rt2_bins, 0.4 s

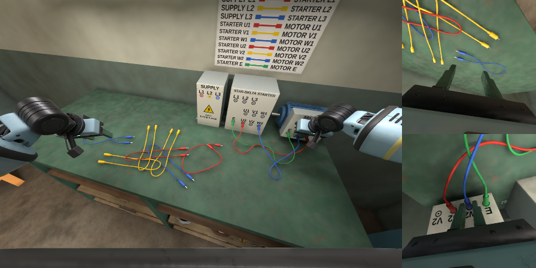R 608 -455 897, 47 -13 -87, 28 96 1, 17. L 539 396 963, 50 6 -87, -15 99 -1, 59. Base. Head 0 46. Camera 177 0 1348, 70 0 -72, 0 -100 0

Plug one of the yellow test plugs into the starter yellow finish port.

0 111 133 137 128 128 128 195 160 141 93 127 129 116 195 128 128 128 128 128
